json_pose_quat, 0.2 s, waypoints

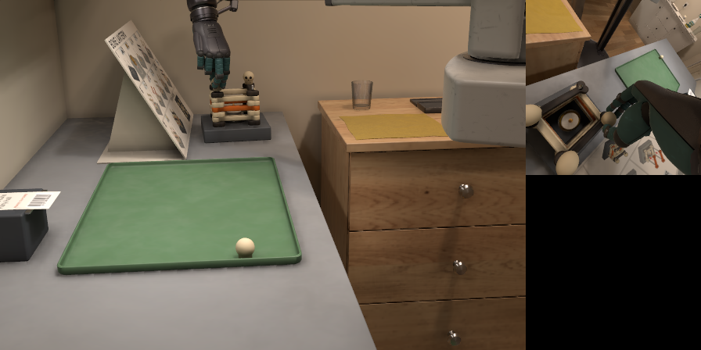R 717 -244 143, 18 -15 -97, -70 67 -23, 20, tips 15 30 122, 24 65 123, 6 63 122, -8 30 73, -17 31 64. Base. Camera -8 1170 431, 38 -87 -31, -92 -39 -2
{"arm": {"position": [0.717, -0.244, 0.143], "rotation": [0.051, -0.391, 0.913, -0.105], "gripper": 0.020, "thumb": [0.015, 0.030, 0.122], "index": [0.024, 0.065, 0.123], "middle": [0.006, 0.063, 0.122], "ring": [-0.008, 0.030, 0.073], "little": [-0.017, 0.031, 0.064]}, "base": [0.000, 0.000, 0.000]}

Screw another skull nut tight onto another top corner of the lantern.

{"arm": {"position": [0.717, -0.244, 0.144], "rotation": [-0.004, 0.080, 0.991, -0.111], "gripper": 0.005, "thumb": [0.017, 0.045, 0.116], "index": [0.023, 0.058, 0.121], "middle": [0.006, 0.057, 0.120], "ring": [-0.008, 0.028, 0.067], "little": [-0.016, 0.030, 0.060]}}
